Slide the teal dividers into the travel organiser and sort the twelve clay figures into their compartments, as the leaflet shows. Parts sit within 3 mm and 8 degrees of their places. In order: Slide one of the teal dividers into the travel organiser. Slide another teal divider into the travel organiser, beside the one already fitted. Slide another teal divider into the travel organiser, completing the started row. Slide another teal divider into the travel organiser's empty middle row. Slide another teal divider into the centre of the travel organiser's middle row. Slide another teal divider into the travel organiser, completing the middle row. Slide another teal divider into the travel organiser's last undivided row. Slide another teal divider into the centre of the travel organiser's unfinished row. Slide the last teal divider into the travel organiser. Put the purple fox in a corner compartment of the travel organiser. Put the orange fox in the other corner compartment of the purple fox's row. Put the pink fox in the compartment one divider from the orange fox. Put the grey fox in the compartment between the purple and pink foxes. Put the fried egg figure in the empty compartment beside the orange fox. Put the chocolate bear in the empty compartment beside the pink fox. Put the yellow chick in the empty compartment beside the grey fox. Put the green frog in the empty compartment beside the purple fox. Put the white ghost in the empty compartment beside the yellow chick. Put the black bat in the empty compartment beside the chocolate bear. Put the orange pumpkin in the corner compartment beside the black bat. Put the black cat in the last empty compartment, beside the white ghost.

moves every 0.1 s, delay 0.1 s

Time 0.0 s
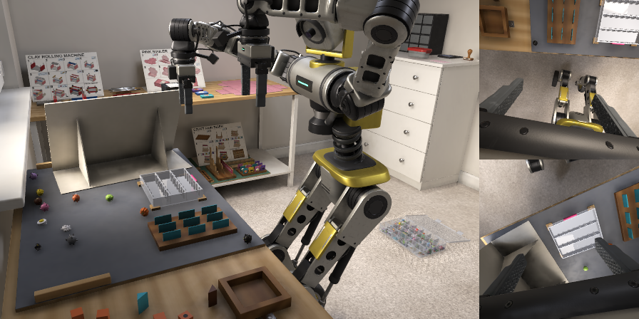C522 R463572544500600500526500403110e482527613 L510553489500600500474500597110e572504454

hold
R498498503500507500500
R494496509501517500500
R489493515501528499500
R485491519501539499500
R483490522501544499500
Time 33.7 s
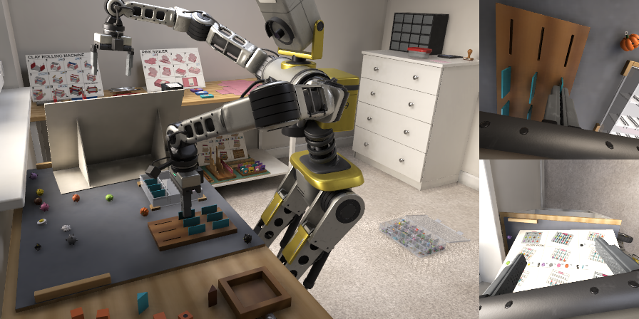C522 R393558600486599497575513565110e467519627 L468626482500600500459500591001e518543438

L500499500
L500493500
L500486500
L500480501
L500477502
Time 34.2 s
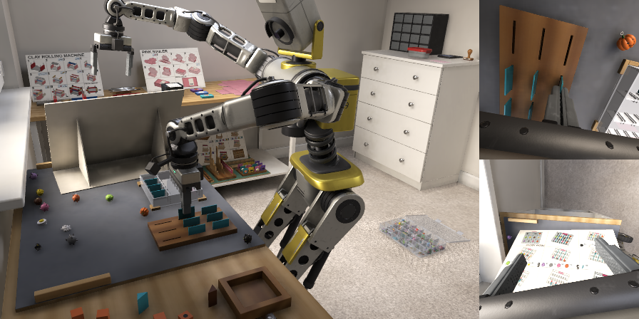C522 R393558600486599497575513565110e467519627 L468622483500600500459500591001e519541438

L497482509
L493491518
L488497531e474493520
L484499543
L482500550
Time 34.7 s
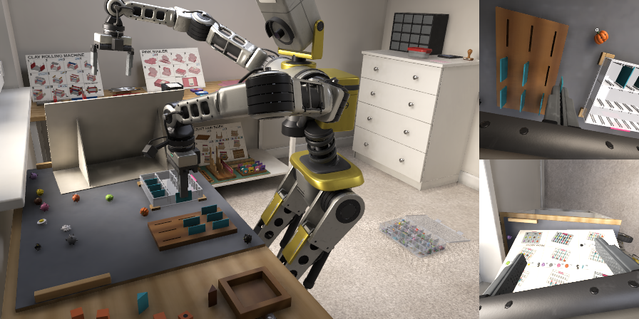C522 R393558600486599497575513565110e467519627 L464616493500600500459500591001e509537446

L481501551
L484501543
L489501532e481499526
L494505518500500501500
L497508508
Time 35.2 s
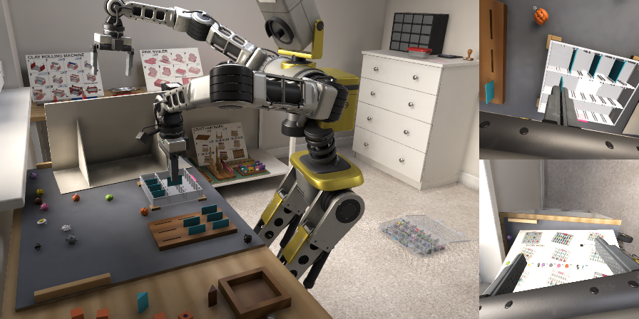C522 R393558600486599497575513565110e467519627 L455616516500600500459500591001e495538462

L499507502
hold
hold
L500500500
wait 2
L500501500500499500500
L500504500
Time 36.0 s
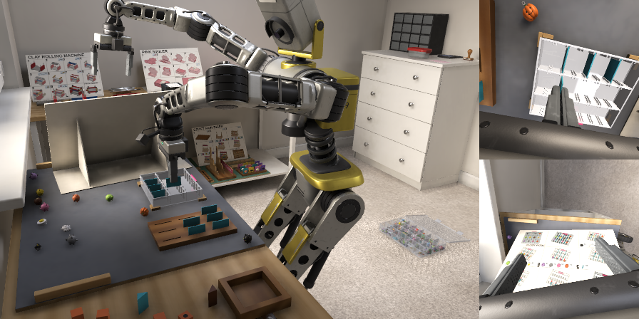C522 R393558600486599497575513565110e467519627 L455619517500600500459500591001e495539462

L500506500
L500510500
L500513500
L500513500
L500512500
